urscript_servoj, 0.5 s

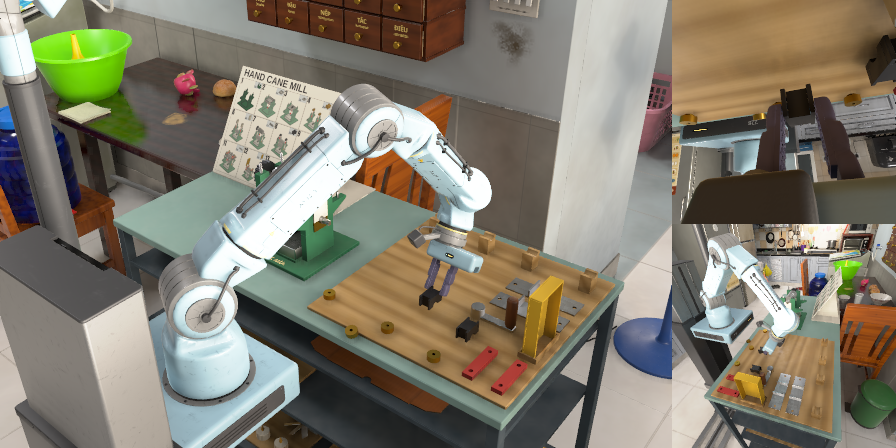R joints 29 45 11 95 -41 84 -33, 481 -196 69, -50 2 -87, -1 -100 -2, 24. Torso joints 544. Base. Camera -562 -864 955, 64 57 -52, 65 -76 -3
servoj([0.4994, 0.7915, 0.2003, 1.6499, -0.7219, 1.4691, -0.5717])
rq_move(170)
set_torso([0.544])
set_base([0.000, 0.000, 0.0000])

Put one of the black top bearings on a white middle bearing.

servoj([0.4049, 0.6588, 0.2846, 1.6641, -0.6363, 1.6530, -0.5878])
rq_move(255)
